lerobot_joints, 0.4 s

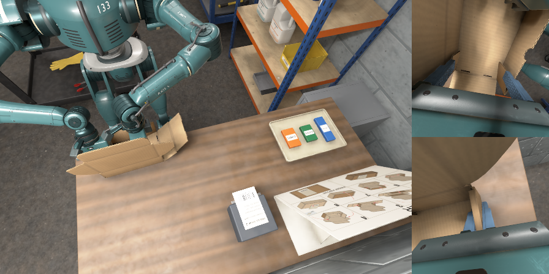R joints 88 32 -106 108 -131 70 -92, 513 -96 870, 53 1 -85, 1 -100 0, 9. L joints 97 23 -103 92 97 -79 -20, 472 64 923, 0 -2 -100, -100 -6 0, 104. Torso joints 372. Base. Camera 850 170 1623, -43 15 -89, 28 96 2
{"right_j1.pos": 87.5, "right_j2.pos": 31.6, "right_j3.pos": -106.2, "right_j4.pos": 108.1, "right_j5.pos": -131.2, "right_j6.pos": 69.7, "right_j7.pos": -92.0, "right_grip.pos": 8, "left_j1.pos": 97.1, "left_j2.pos": 23.1, "left_j3.pos": -102.5, "left_j4.pos": 91.7, "left_j5.pos": 96.7, "left_j6.pos": -79.4, "left_j7.pos": -19.6, "left_grip.pos": 94, "t1.pos": 372.0, "forward.pos": 0.0, "left.pos": 0.0, "turn_left.pos": 0.0}

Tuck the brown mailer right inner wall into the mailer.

{"right_j1.pos": 86.7, "right_j2.pos": 31.9, "right_j3.pos": -107.0, "right_j4.pos": 108.0, "right_j5.pos": -134.2, "right_j6.pos": 69.2, "right_j7.pos": -90.7, "right_grip.pos": 0, "left_j1.pos": 100.6, "left_j2.pos": 24.4, "left_j3.pos": -101.7, "left_j4.pos": 92.9, "left_j5.pos": 99.3, "left_j6.pos": -81.2, "left_j7.pos": -19.0, "left_grip.pos": 82, "t1.pos": 373.1, "forward.pos": 0.0, "left.pos": -0.1, "turn_left.pos": 0.0}
